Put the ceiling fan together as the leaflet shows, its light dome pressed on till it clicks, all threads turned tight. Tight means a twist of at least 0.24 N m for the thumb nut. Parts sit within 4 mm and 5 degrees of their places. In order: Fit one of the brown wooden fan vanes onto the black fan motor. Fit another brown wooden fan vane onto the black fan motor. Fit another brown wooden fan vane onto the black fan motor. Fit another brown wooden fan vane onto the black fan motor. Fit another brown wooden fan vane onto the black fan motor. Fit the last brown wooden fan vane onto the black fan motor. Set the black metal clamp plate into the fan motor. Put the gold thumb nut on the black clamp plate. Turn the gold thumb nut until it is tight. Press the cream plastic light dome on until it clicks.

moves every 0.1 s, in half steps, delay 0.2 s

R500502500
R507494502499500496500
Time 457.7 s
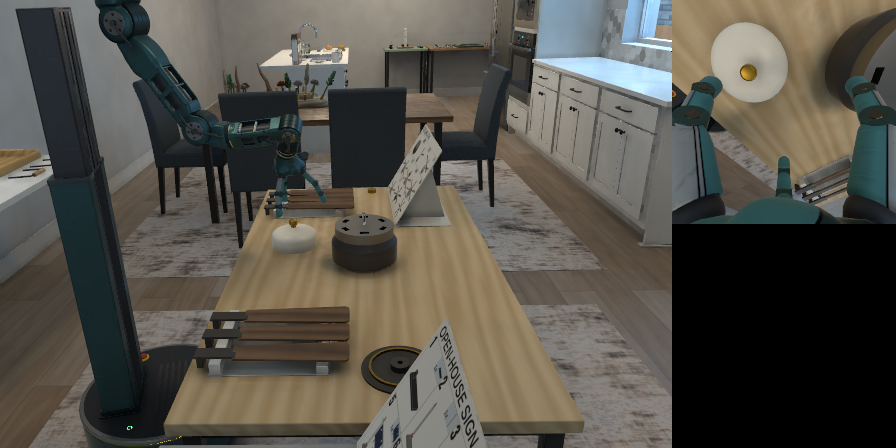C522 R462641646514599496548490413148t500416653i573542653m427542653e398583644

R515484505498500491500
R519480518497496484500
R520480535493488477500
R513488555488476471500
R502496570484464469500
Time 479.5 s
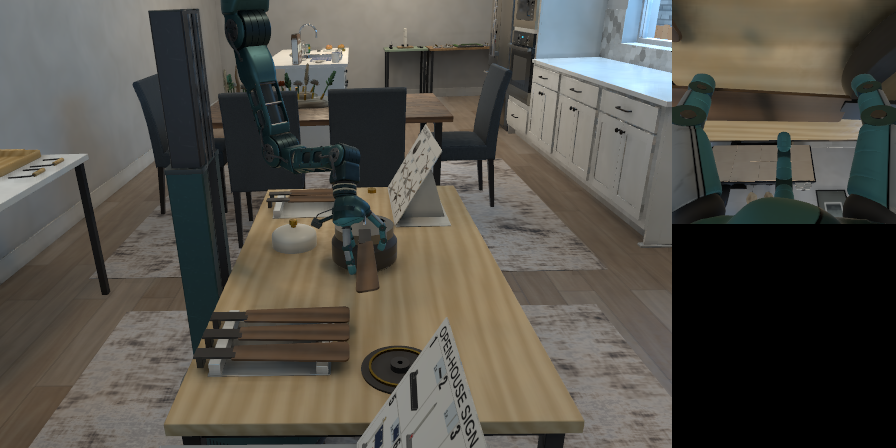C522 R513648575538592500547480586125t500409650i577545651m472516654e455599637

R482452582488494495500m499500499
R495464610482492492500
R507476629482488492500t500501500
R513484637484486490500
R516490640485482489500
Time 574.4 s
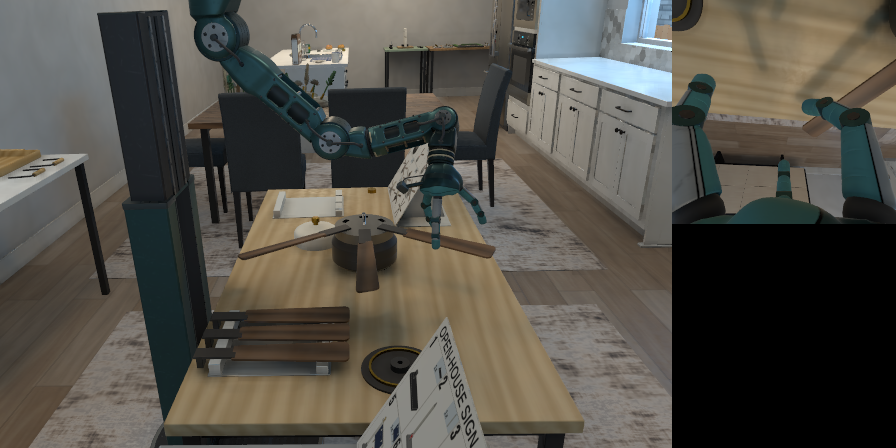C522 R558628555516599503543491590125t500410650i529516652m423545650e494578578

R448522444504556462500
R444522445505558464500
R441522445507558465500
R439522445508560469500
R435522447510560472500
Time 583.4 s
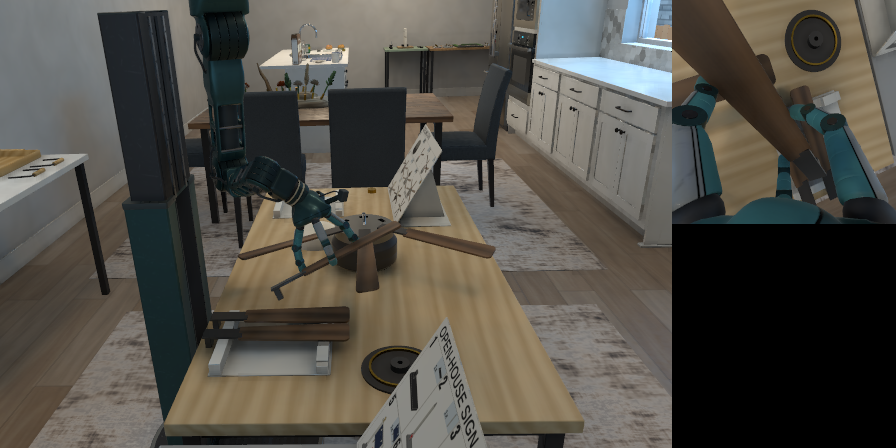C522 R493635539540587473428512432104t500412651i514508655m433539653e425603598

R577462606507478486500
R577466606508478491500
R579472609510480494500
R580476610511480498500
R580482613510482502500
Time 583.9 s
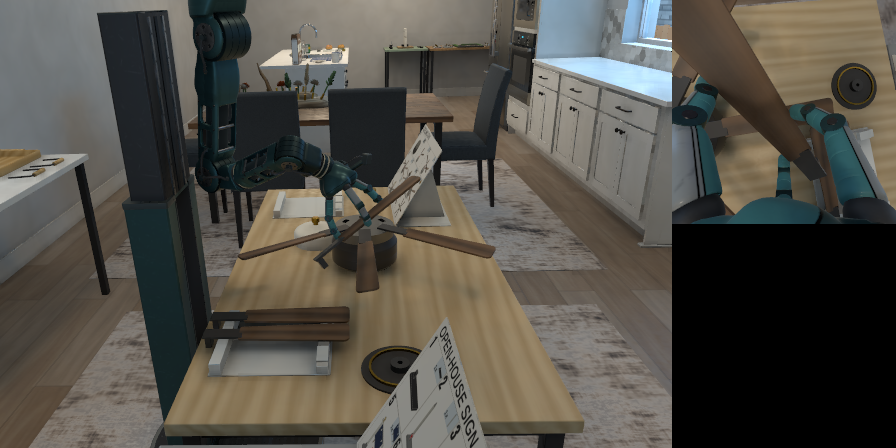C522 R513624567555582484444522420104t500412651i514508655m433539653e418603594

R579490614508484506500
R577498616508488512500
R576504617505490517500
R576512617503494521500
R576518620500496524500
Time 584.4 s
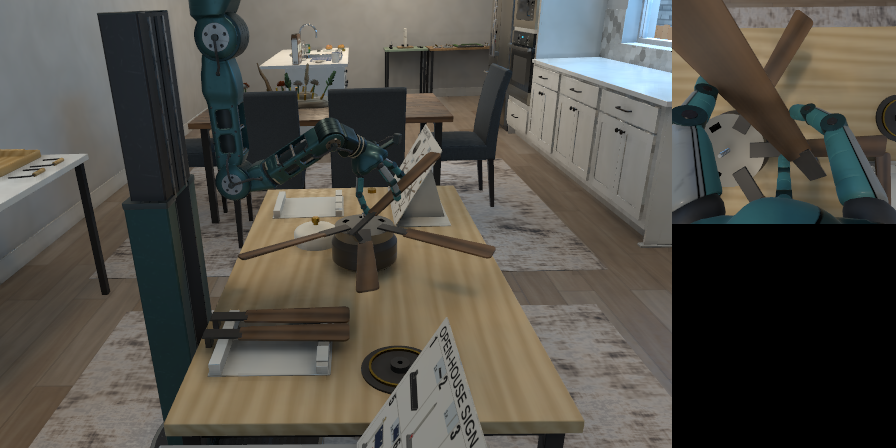C522 R533620596553585498455526415104t500412651i514508655m433539653e435604585

R571524621500498527500
R568528621497502530500
R562534616495504531500
R554538607494506529500
R540544585494504524500
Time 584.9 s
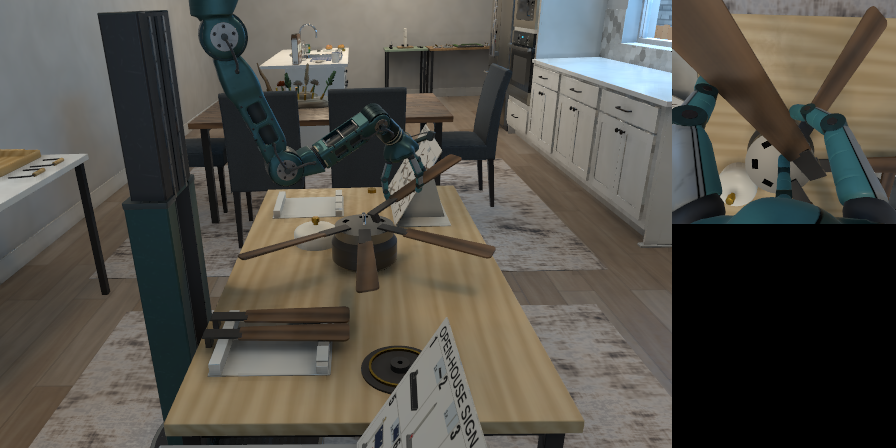C522 R550625628532595499453515413104t500412651i514508655m433539653e465597595

R527544561496504517500
R516536537498504510500
R509524519500502506500
R504514507
R503508503
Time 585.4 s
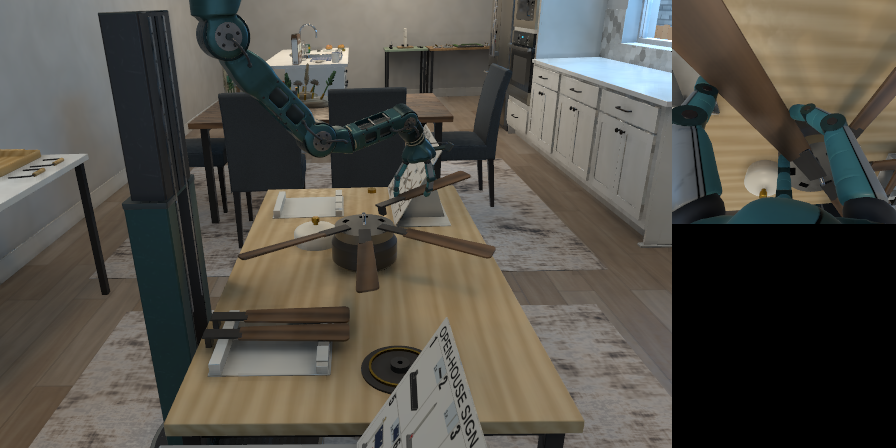C522 R559635648512599493448501415104t500412651i514508655m433539653e483584608

hold
hold
hold
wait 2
R497508500497500500500
R492514499496498498500
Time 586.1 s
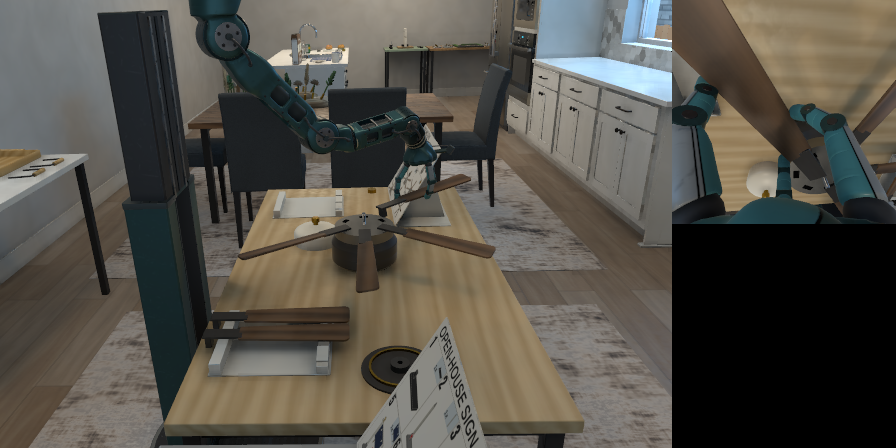C522 R559637649511599494447501415104t500412651i514508655m433539653e484583609

R493516501
R497512500
R500510500
R500510500
R500508500
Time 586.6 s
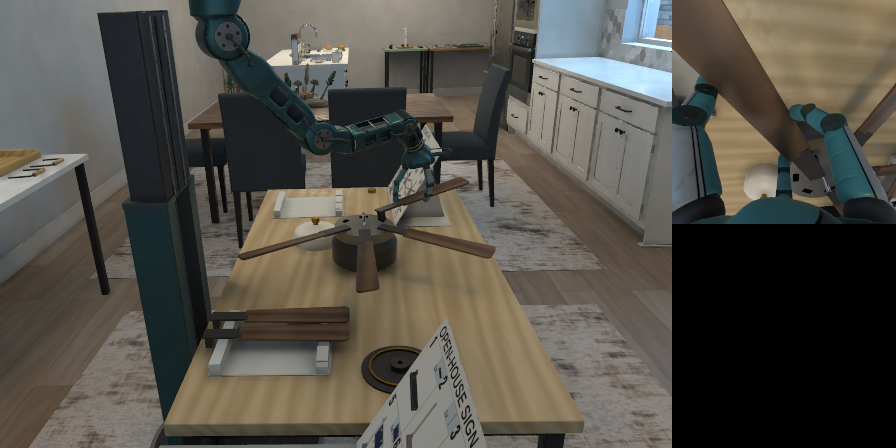C522 R558640649512599492448499414104t500412651i514508655m433539653e483584610

R500508503501500502500
R503512500502500506500
R506516498506498510500
R509520498506498513500
R509520498506500513500
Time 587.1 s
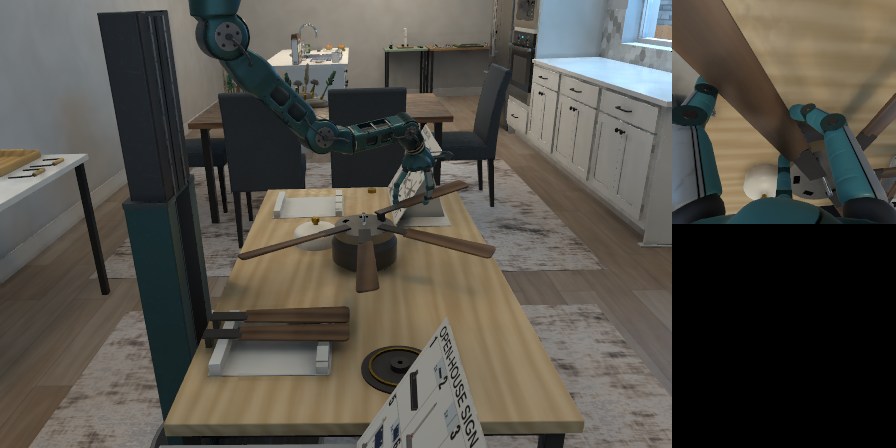C522 R558642649509599493448499414104t500412651i514508655m433539653e483583610

R504512499
R502506499503500503500
hold
hold
hold
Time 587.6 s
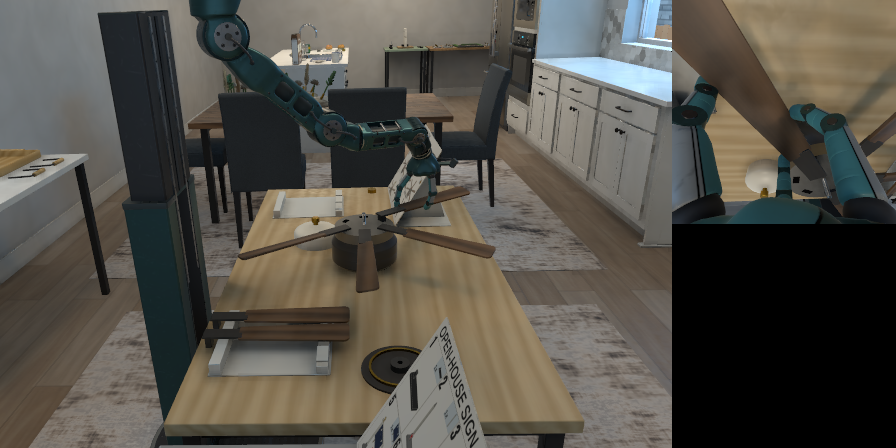C522 R559645649502600497449498414104t500412651i514508655m433539653e489578610

hold
R500508500
R500514500501500502500
R501518502503500503500
R503516500
R502512499
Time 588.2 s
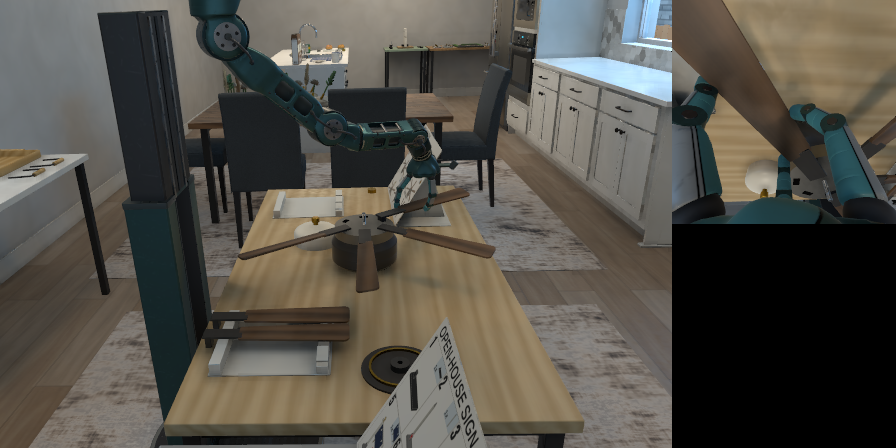C522 R559647649501600497449498414104t500412651i514508655m433539653e489578610

hold
hold
hold
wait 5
R501508502500498503500
R501516502498498504500
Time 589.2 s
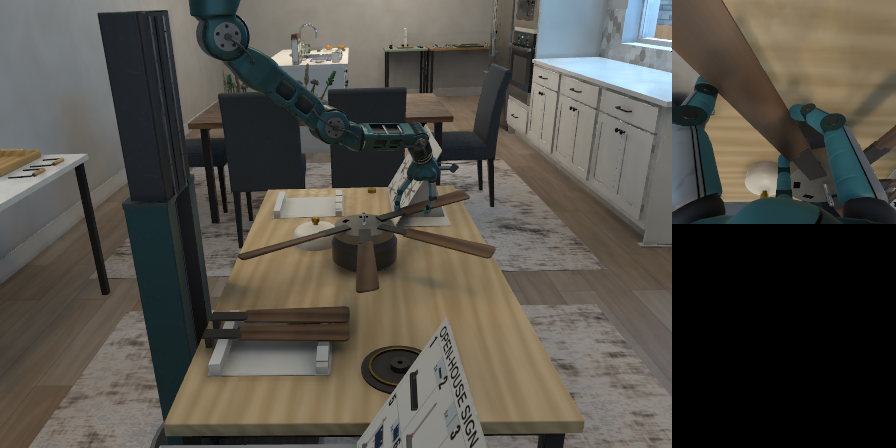C522 R559649649501600498449499414104t500412651i514508655m433539653e491577610

R503516500
R503514500500500503500
hold
hold
hold
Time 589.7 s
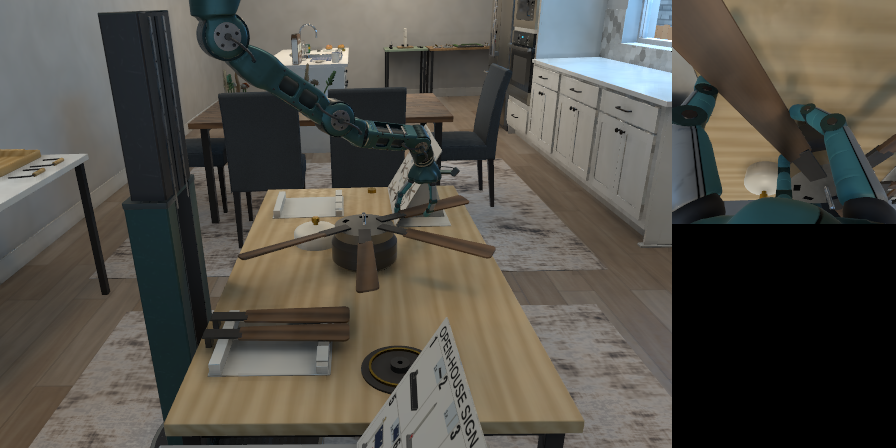C522 R559651649497600497449496414104t500412651i514508655m433539653e494572611

hold
hold
R503506500
hold
hold
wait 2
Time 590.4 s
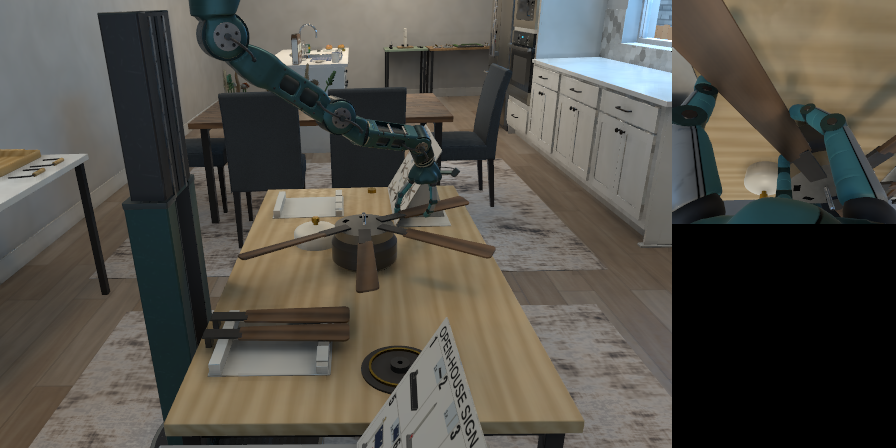C522 R559652649497600497450496414104t500412651i514508655m433539653e495571611

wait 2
Rt500505501i496498498m498501500
Rt500492497i508505499m492504498
Rt500492497m492505498
Ri508505499m491505497
Rt500498499i509505499
Rt500501500i508505499m498501499
Rt500502501
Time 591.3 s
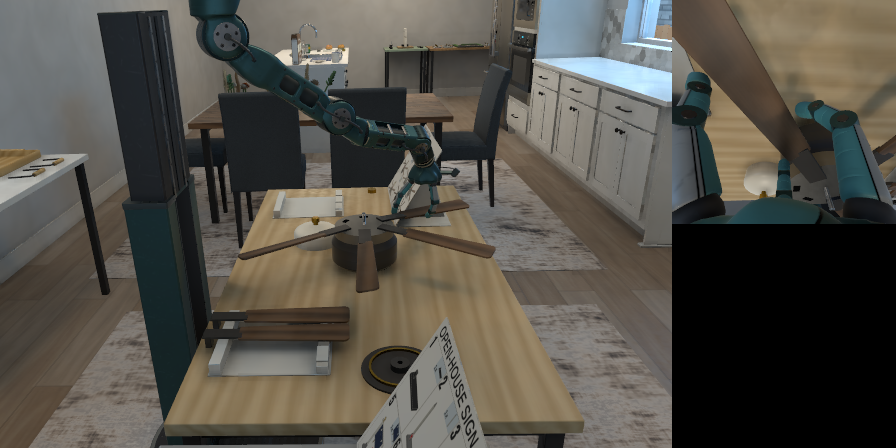C522 R559652649498600497450496414121t500405649i521512653m424544651e495571611

Rt500503501i503501500m501499500
Rt500503501
Rt500503501
hold
Rt500501500
R501500502
R500486506
R498470507500500497500
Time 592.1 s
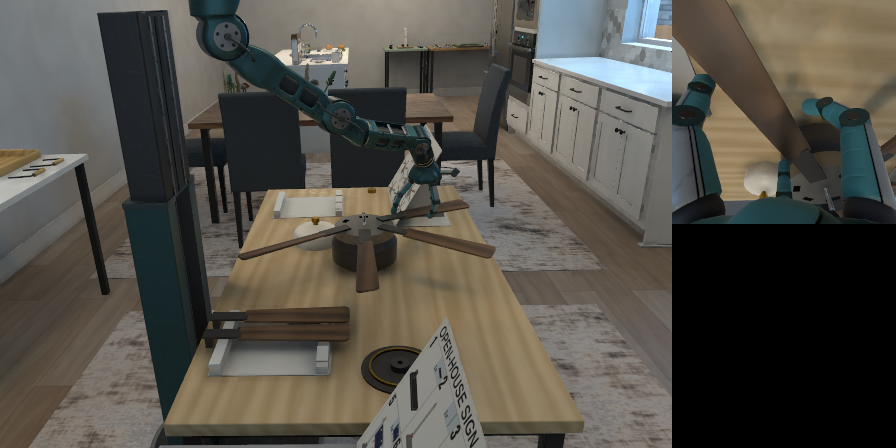C522 R559652649498600497450497414125t500410650i529517653m423545650e495571611

R499456498503504492500
R495450486507506486500
R492452467510510481500
R485464444513514475500
R478474426516518470500
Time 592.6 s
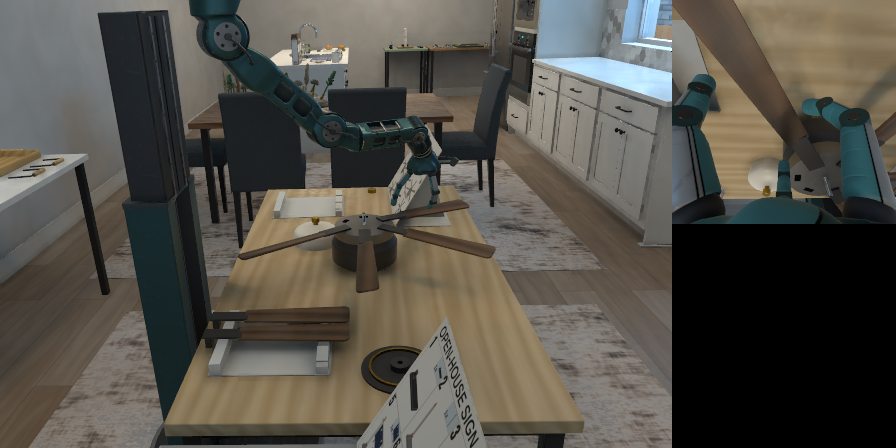C522 R559643648503600500448502415124t500410650i529517653m423545650e487580608

R468480406517522464500
R458482385517526459500
R451484371517530459500
R447486366514532464500
R447490366509534471500
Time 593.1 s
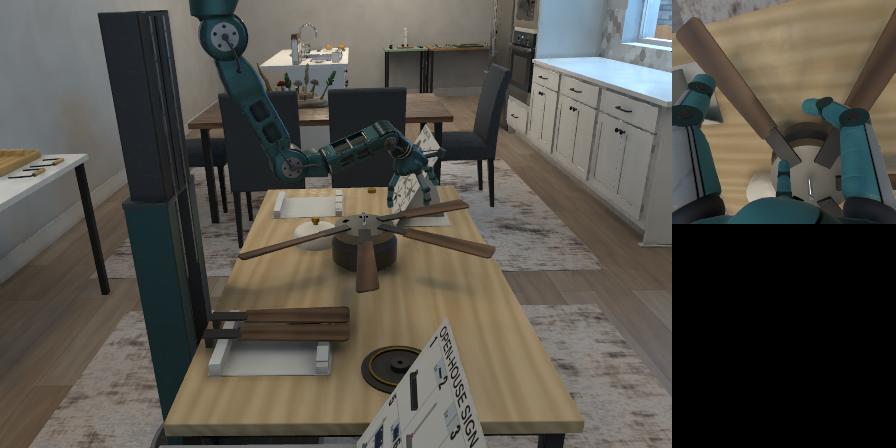C522 R553634628533594510439530427125t500410650i529517653m423545650e461599593

R447496366507536478500
R447500366505538485500
R444504369506538492500
R439508370506538498500
R433514372505538503500
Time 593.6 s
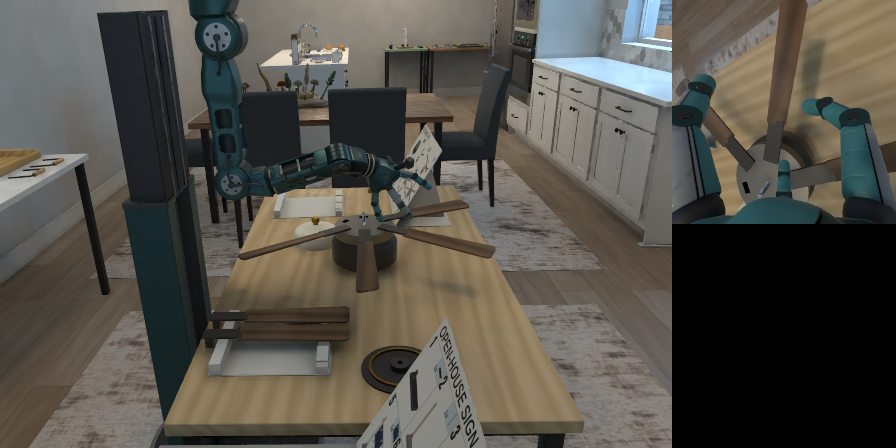C522 R539631594557582505430552451125t500410650i529517653m423545650e429604585

R429520376506538510500
R423524381508538515500
R417530387510538518500
R410534390514538522500
R403540399518538527500
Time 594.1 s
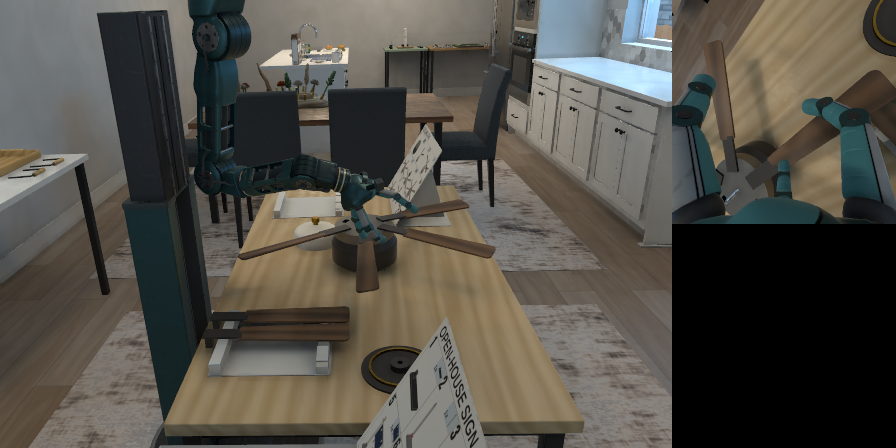C522 R521633562553584492416551480125t500410650i529517653m423545650e418603593

R400544404521536530500
R396548408525534531500
R392550413529534533500
R391552418533532535500
R392554419536530535500
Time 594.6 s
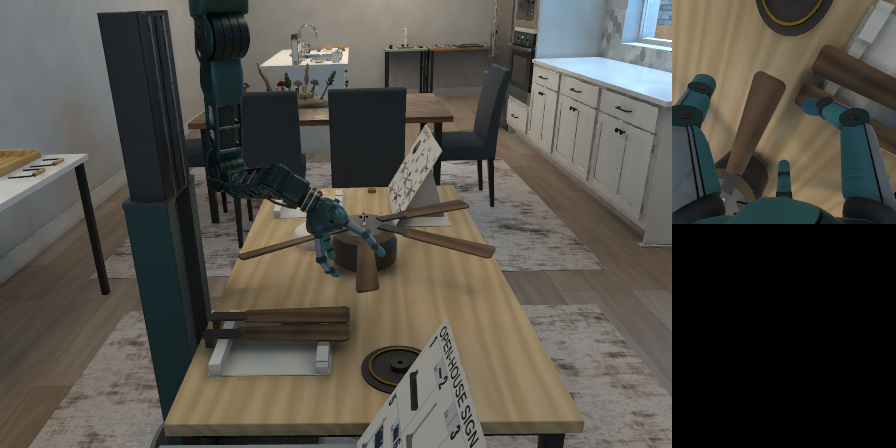C522 R496643536531595495406531516125t500410650i529517653m423545650e425603596

R393554423537528537500
R403550431537526534500
R419546444533522529500
R439544460524516521500
R462536478515508514500
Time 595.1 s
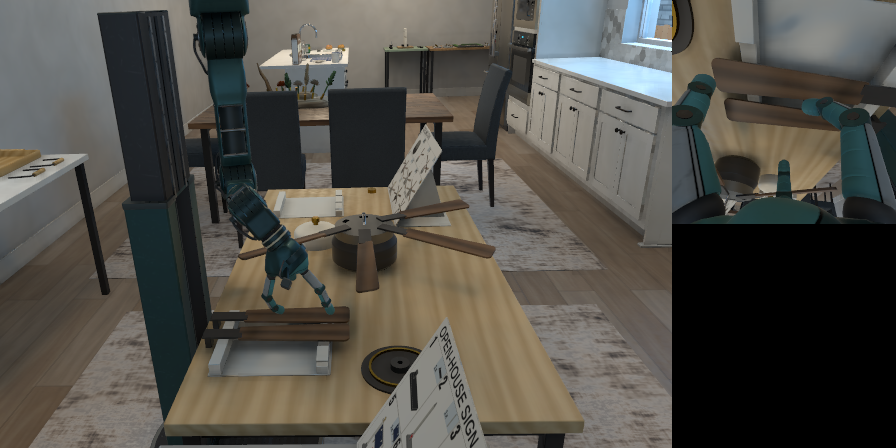C522 R468655518504597522410494544125t500410650i529517653m423545650e434604577

R479524489507504508500
R492514494501502504500
hold
hold
hold
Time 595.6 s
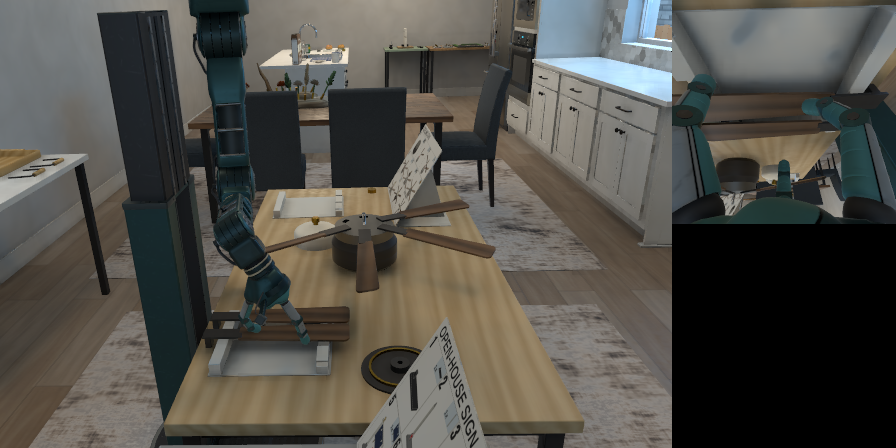C522 R458663512495594535416477549125t500410650i529517653m423545650e435602566

hold
hold
R500500500
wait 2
Rt500502501i503502500m501499501
Rt500513503i516510501m509495503
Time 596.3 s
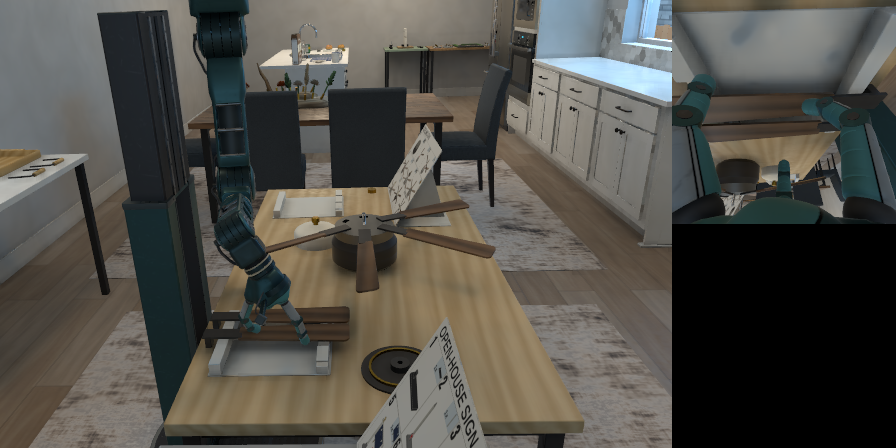C522 R458662512495594535416477549125t500410650i529517653m423545650e435602566

Ri520511502m520488507
Rt500509501i520511501m520488506
Ri520511498m520488504
Ri517510498m520488502
Ri513507498m518490500
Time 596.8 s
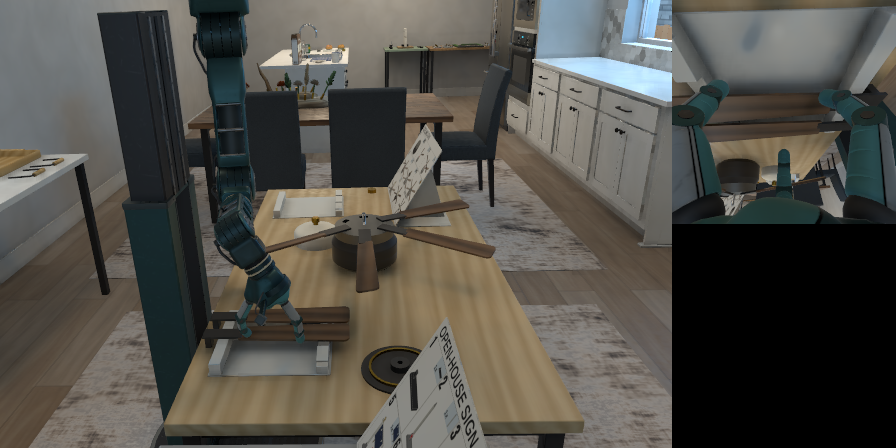C522 R458662512495594535416477549117t500423653i550529655m442534656e435602566

Ri508504499m514492499
Rm510494498
Rm508496497
Rm506496497
Rt500499500m505497497
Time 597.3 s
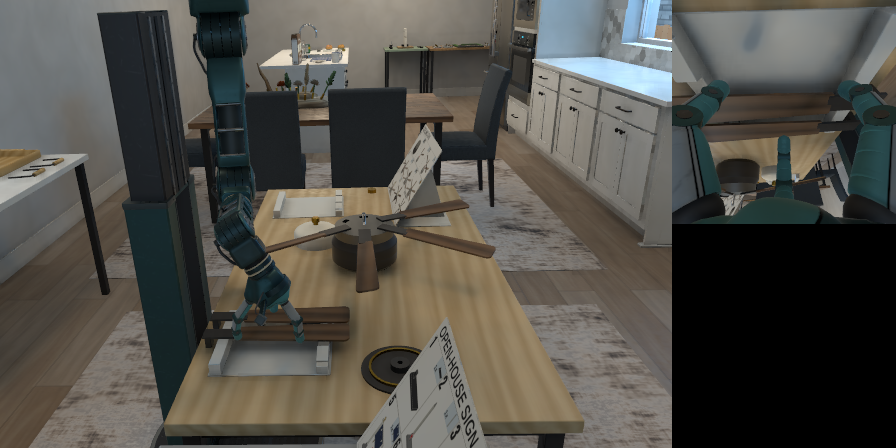C522 R458662512495594535416477549112t500424652i566538652m465520656e435602566

hold
R498506501
R498514507t500499500
R496524514
R496532520
R497536521
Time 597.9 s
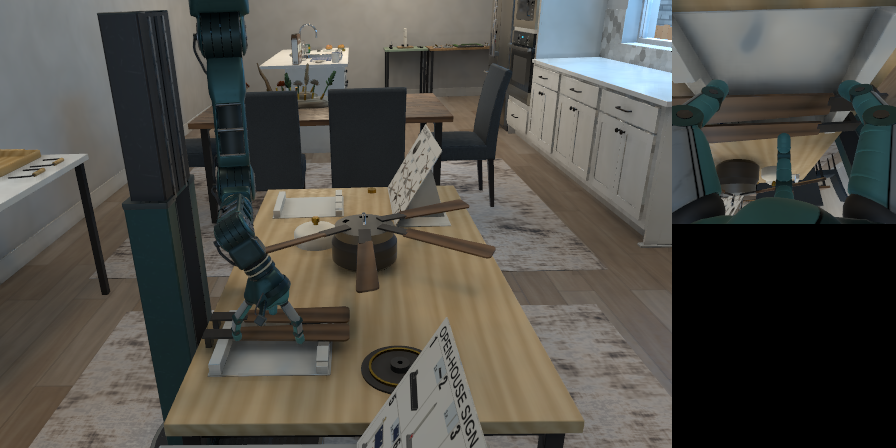C522 R457663513495594535416477549108t500422652i566538652m471517653e435602567

R498534523
R498530523
R499520514
R499512508
hold
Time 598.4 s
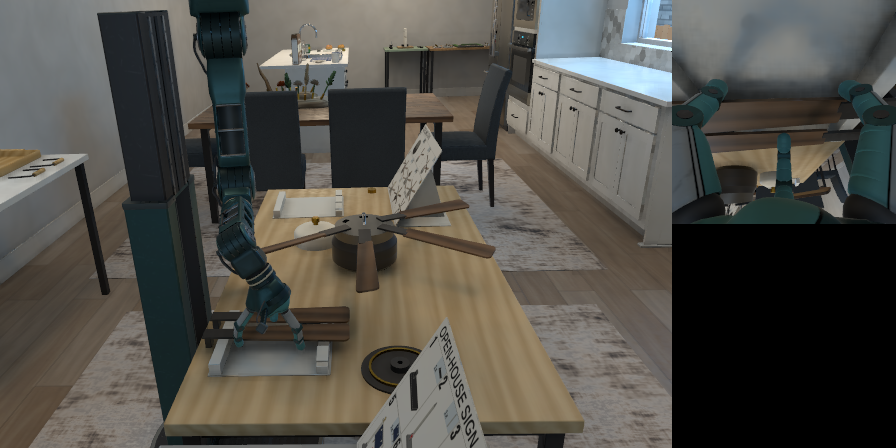C522 R457671518495594535416477549108t500422652i566538652m471517653e435603571

hold
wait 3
Rm508495502
hold
Rm509495501
Rm512493498
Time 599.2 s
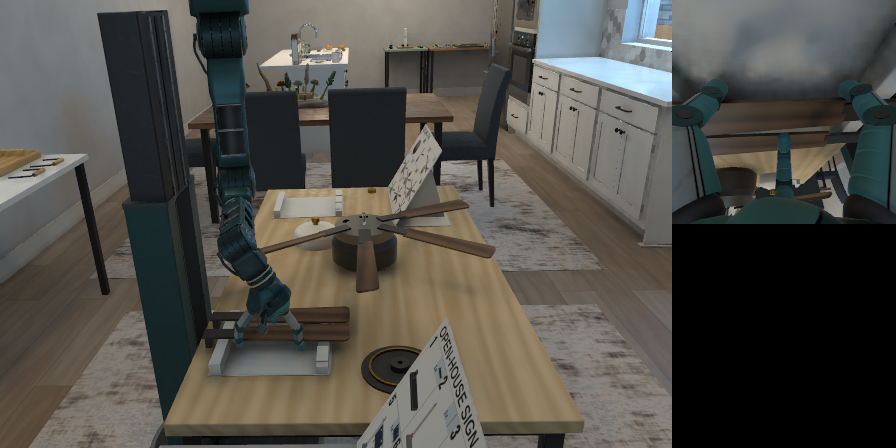C522 R457672519495594535416477549107t500422652i566538652m473516653e434603572

Rm513493497
Rt500499500m513493497
Rt500495500m513492496
Rt500494500m514492495
Rt500494499i499499501
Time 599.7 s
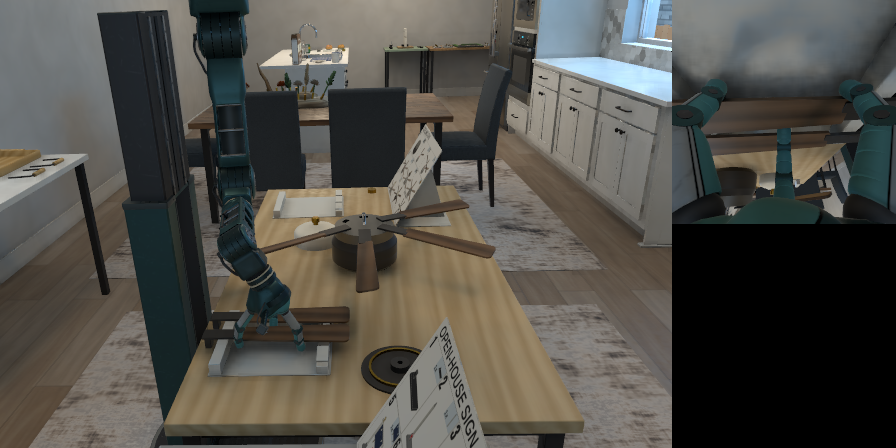C522 R457672519495594535416477549100t500421652i567539652m484509655e434603572

Rt500494498
Rt500497498i497498502
Rt500501499i495497502
R500502500
R500490500
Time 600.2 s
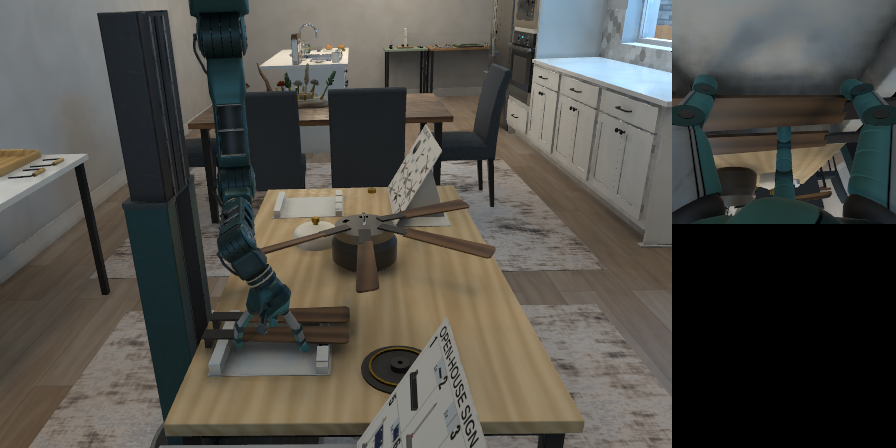C522 R457672519495594535416477549105t500411650i568539653m486508655e434603572

R500472500500498500500
R504446502495496497500
R511424506491492492500
R522412516481484485500
R532410525472474477500
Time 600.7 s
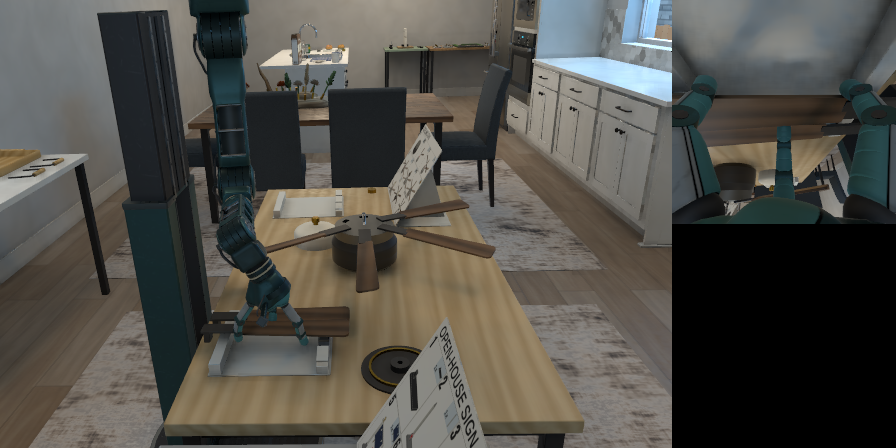C522 R457666519495594533415479549104t500412649i567539653m486508655e434604574

R541416538464464473500
R549424550459458472500
R555434560459454472500
R558440566459450472500
R562446574462448475500
